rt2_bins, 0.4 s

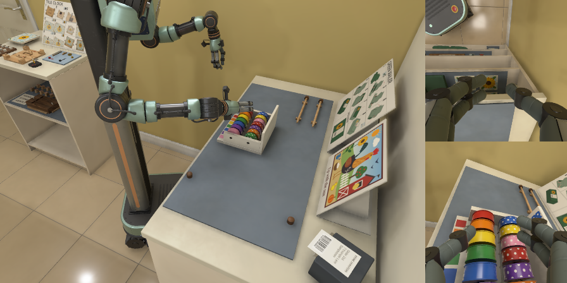R 439 -160 130, 62 64 -45, 78 -47 41, 55, tips 0 -36 145, 12 36 146, -12 37 147. L 394 275 118, 22 -3 -98, 51 86 8, 26, tips 0 22 146, 12 -21 147, -12 -21 147. Base. Camera 246 -1112 782, 6 75 -66, 100 -8 0

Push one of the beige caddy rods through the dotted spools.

0 128 128 128 128 128 128 143 128 128 128 128 128 128 128 128 128 128 128 128 128 128 128 203 128 128 128 128 128 128 128 128 128 128 131 124
